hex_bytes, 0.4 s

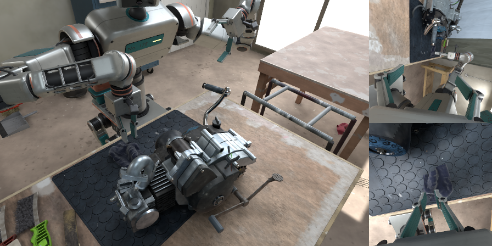R -178 581 625, 0 100 0, -72 0 -69, 26. L 128 395 946, -59 52 -62, -45 -85 -28, 144. Camera 654, 2 64 77, 100 -3 0

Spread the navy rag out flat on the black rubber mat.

8157ED884800800800D23800800800800800800000
